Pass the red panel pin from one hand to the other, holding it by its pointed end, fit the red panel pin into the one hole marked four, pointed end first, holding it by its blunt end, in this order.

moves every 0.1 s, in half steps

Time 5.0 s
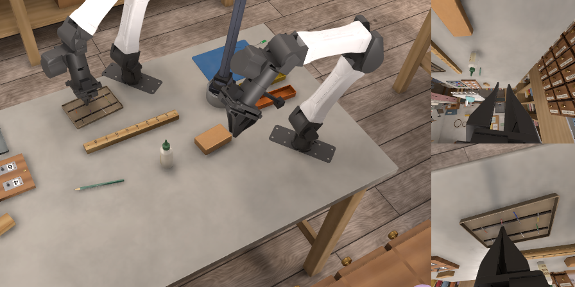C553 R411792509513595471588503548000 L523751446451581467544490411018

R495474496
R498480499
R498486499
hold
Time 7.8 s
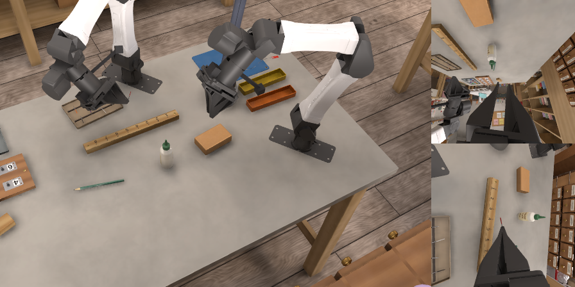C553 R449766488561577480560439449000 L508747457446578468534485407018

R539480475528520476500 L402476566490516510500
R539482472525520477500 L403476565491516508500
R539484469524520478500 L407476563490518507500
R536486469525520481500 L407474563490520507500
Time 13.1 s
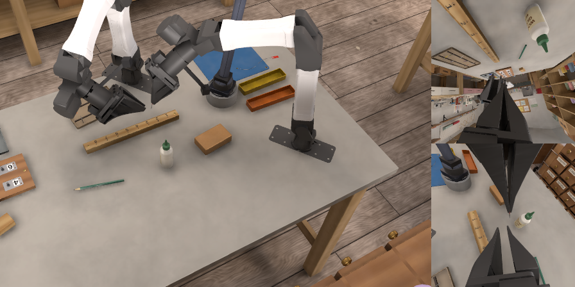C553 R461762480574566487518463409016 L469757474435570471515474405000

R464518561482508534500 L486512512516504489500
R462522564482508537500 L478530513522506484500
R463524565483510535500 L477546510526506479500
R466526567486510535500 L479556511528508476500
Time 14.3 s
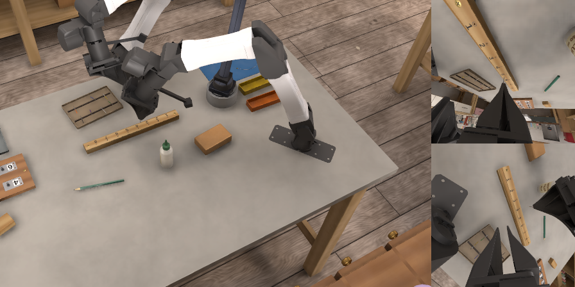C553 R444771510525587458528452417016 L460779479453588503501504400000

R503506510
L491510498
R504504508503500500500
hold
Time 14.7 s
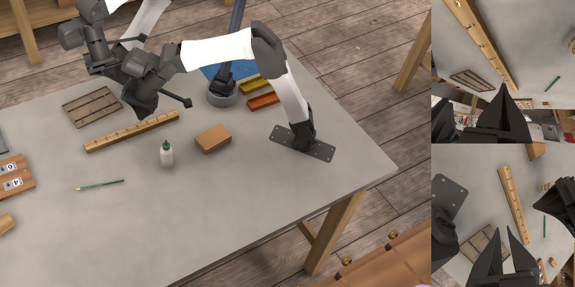C553 R444771511524587458528452417016 L460779479453588503501504400000

hold
hold
L493514500502504501500
L493522502503504500500
L491532506503506500500
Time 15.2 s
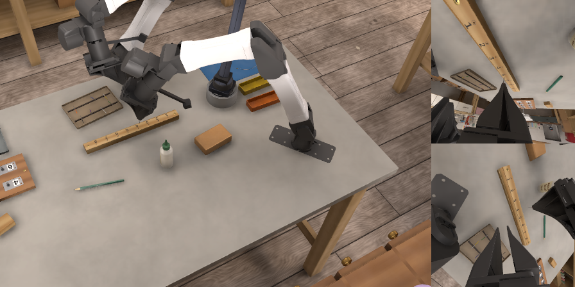C553 R444771510524587457528452417016 L459779479453588504500504400000

L491538506506506499500
L493538502
L496532502503502500500
L499524502503500500500
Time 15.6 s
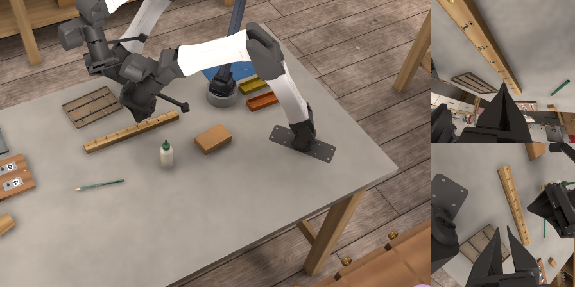C553 R444771510524587457528452417016 L457784480452587506498506400000

L500520500
hold
hold
L502516501
hold
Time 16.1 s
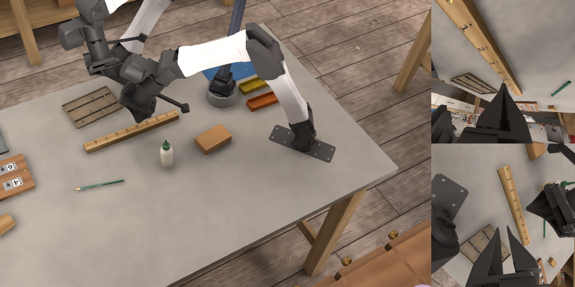C553 R444771510524587457528452417016 L457784480452587507498507400000

L500516500
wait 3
L500512500503498500500
L499514502503496500500
L500518503504496498500
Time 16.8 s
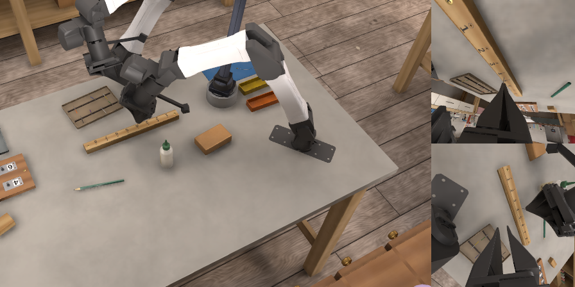C553 R444771511524587457528452417016 L457785480452587507499507400000

L500516500
L500518500503496500500
L502520501
L503518502504496498500
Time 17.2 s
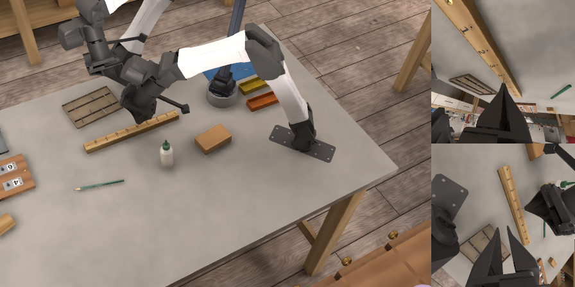C553 R444771511524587458528452417016 L457786481451587506500508400000

hold
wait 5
L497512500
L497514500502500501500
L500516500
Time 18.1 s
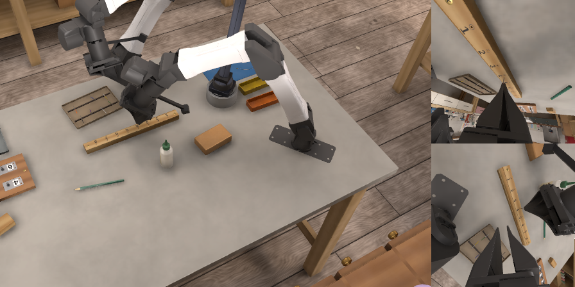C553 R444771511524587458528452417016 L457786481451587507501508400000

L503520500
L503522500502498501500
L503524500
L503526502502500501500
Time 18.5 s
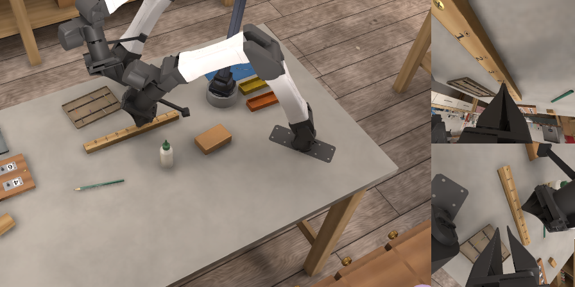C553 R444771511524587458528452417016 L457789481450586507501508400000

L503522500
L502522497
L503520500500500500500
L503520500
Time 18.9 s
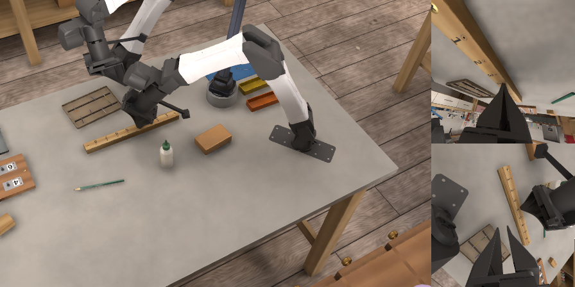C553 R444771511524587458528452417016 L457791481449586507501508400000

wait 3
L501512498500500500500
L500504500500500500524
L500502500
hold
hold
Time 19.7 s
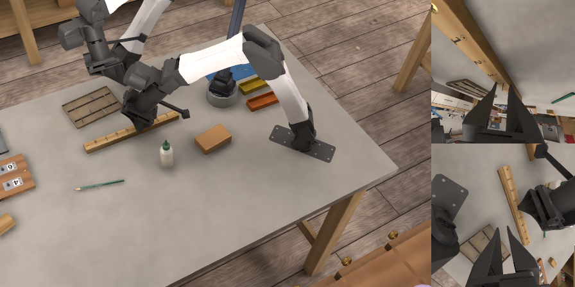C553 R444771511524587458528452417016 L457791481449586507501508400024

L498500499
L498490499
L498476499500500503500
L502460497
L510444497
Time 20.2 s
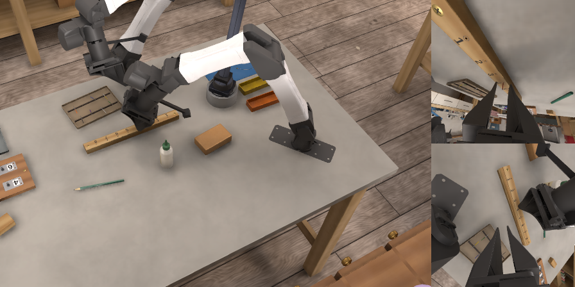C553 R444771511524587458528452417016 L458790481450586507501508400024

L525428497500500503500
L538420496500502503500
L545420497500502503500
L547426498
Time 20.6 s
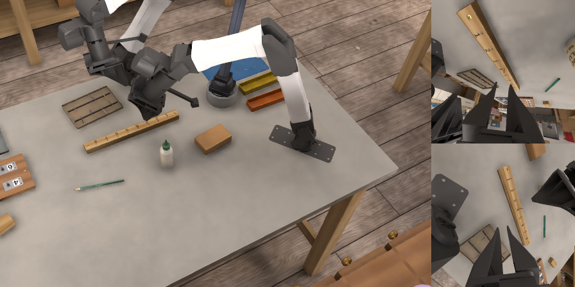C553 R444771511524587458528452417016 L465775480449585507500508400024

L538442499500500500500
L526458499500500500500
L512472497
L506478499
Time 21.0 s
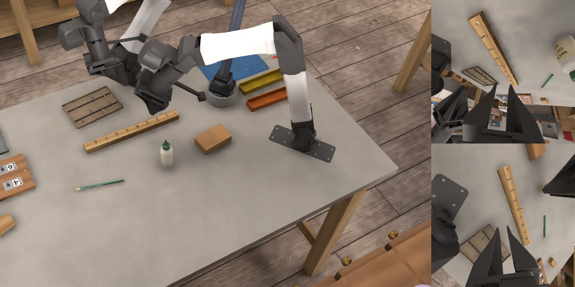C553 R444771511524587458528452417016 L469771480450586507501508400024

hold
hold
hold
hold
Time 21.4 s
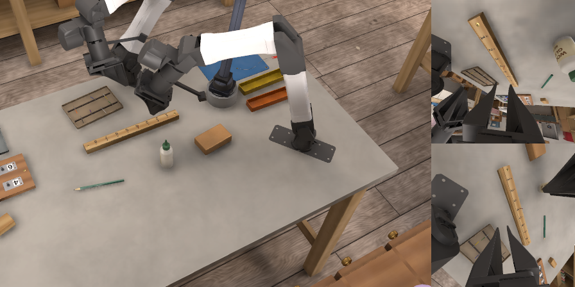C553 R444771511524587458528452417016 L469771480450586507501508400024

hold
hold
hold
hold
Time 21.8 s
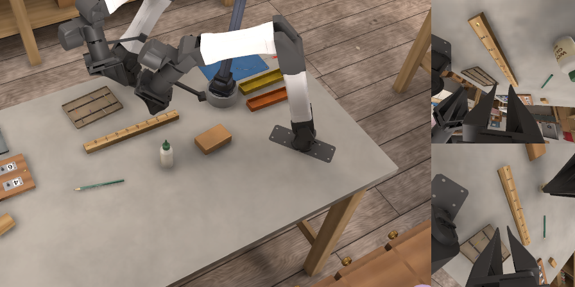C553 R444771511524587458528452417016 L469771480450586507501508400024

done
